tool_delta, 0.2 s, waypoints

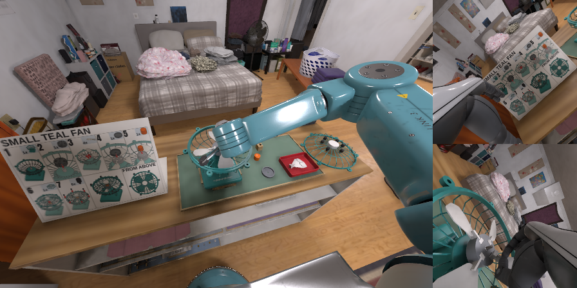R 45 371 370, 28 92 28, -27 -20 94, 0, tips 18 39 106, 19 54 108, 7 45 63. L -468 234 26, 0 100 0, 25 0 -97, 96, tips 15 12 123, 21 -106 124, 4 -106 125. Base. Head -14 46. Camera 551, 0 72 70, 100 0 0

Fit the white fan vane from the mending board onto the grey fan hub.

R500501500514500500500t501508496i501493496m500500500 L500500500 B500500500
